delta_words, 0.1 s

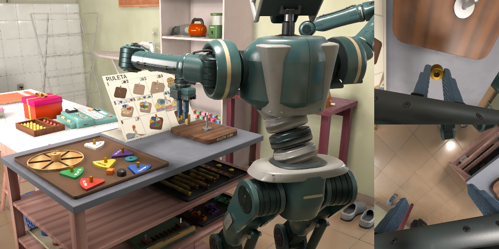R 474 281 1573, 0 100 0, -97 0 -26, 110. L -21 421 1572, 0 100 -1, 70 0 -71, 22. Base. Camera 530, 0 28 96, 100 1 0

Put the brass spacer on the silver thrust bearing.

R right 0 L right 58 up 12 away 34 tipaway 1 close 22 B500500500
